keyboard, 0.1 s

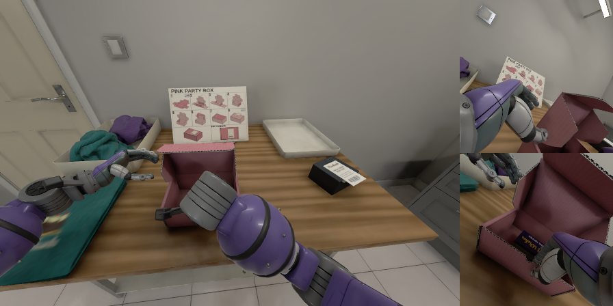R -57 397 259, -1 100 1, -7 -1 100, 0, tips 15 41 123, 20 52 124, 3 52 124, -13 52 122. L -239 307 356, 93 32 17, 6 32 -95, 50, tips 15 -14 124, 21 -79 125, 4 -79 125, -13 -80 121. Base. Camera 463, 0 59 81, 100 0 0

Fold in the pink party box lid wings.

R> r2 thumb -3 -20 12 index 1 11 6 middle -1 5 3 ring -1 4 2 L> a2 r6 s1 x1
